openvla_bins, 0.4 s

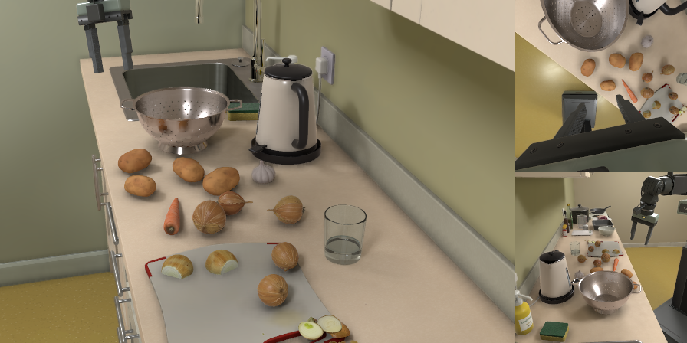R -322 -235 1612, 12 97 21, 93 -4 -37, 66. Camera 747, 1 -91 -42

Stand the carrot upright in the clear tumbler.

170 133 84 85 92 111 111
